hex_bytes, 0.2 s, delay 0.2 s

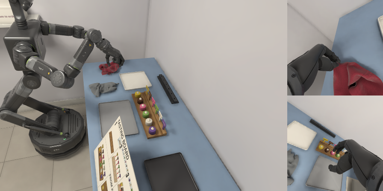R -138 626 1004, 0 100 0, 99 0 16, 50, tips 15 14 124, 24 79 125, 6 79 125, -10 41 66, -22 39 59. L -186 889 1498, 3 100 3, -65 4 -76, 0, tips 14 -42 125, 25 -47 125, 6 -51 126, -10 -42 56, -22 -42 51. Base. Camera 1770, 5 66 75, 100 -7 0

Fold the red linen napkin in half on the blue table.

8008008008008008007C4800800800800800800800800800800800800800800800800800800800800800FFF800800800800800800800800800800800800800800800800800800
